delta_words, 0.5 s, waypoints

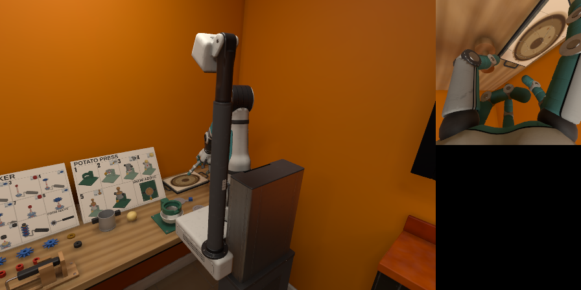R -43 610 1309, -13 88 45, -36 -47 81, 57, tips 0 -38 146, 112 -37 129, 21 29 147, -20 28 147, 20 7 93. Base. Camera 767, 2 34 94, 100 -5 0

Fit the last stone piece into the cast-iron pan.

done
